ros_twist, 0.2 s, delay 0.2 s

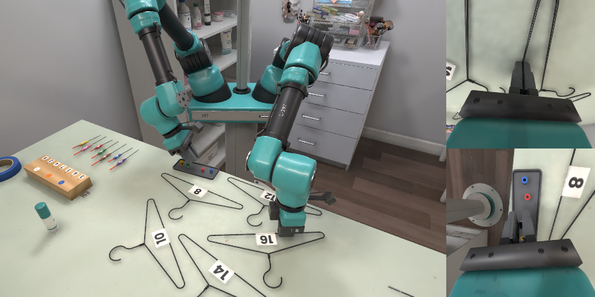R 541 -159 846, 8 49 -87, 99 -17 0, 10. L 799 121 813, 1 0 -100, 100 8 1, 2. Camera 1274 3 1409, -81 -6 -58, -6 100 -2

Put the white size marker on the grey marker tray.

right_twist: {linear: {x: 0.019, y: 0.037, z: -0.046}, angular: {x: 0.00, y: 0.00, z: 0.00}}
right_gripper: {position: 0.007}
left_twist: {linear: {x: 0.000, y: 0.000, z: 0.000}, angular: {x: 0.00, y: 0.00, z: 0.00}}
left_gripper: {position: 0.000}
